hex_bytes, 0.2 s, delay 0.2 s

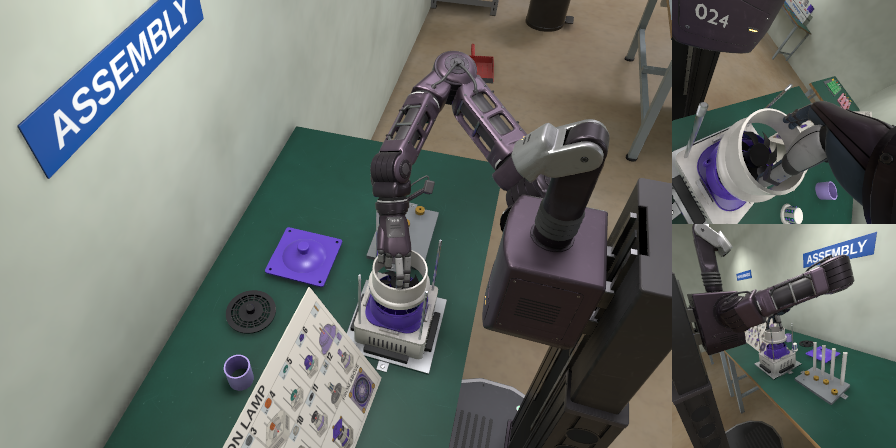R 97 902 692, -1 100 -3, 6 -3 -100, 78, tips 14 -2 105, 20 89 104, 6 88 106, -8 34 55, -18 33 50. Base. Camera 1124, -3 74 67, 100 3 0

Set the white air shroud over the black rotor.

8027FA812800800800000800800800800800800800800800800800800800800800800800800
